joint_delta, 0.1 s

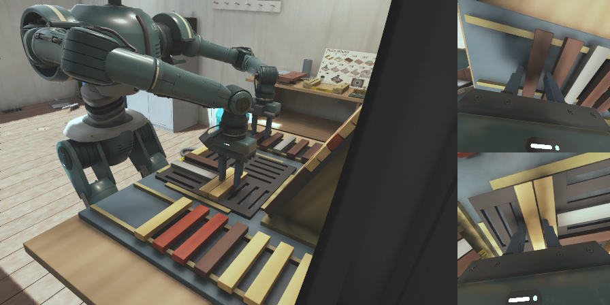R joints 94 19 -111 81 -83 71 -29, 504 -70 52, 0 0 -100, -100 0 0, 34. L joints 62 60 -71 110 -104 89 -42, 419 278 49, 0 -1 -100, 100 0 0, 42. Torso joints 384. Base. Camera 827 -626 436, -46 77 -43, 84 54 6

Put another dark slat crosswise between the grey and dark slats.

R503501501502501502501508 L500500500500500500500478 B500500500
